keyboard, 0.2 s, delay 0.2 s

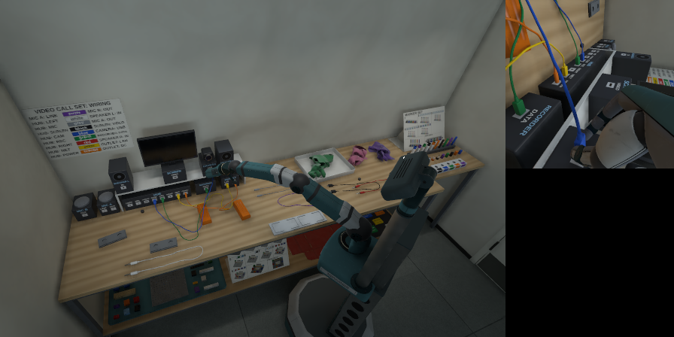R -211 1087 1199, -22 63 74, -95 2 -31, 5, tips 17 31 124, 16 59 126, 7 45 63. Base. Camera 1282, 2 66 75, 100 -3 0

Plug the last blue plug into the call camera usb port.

> a1 w2 x5 thumb -1 1 0
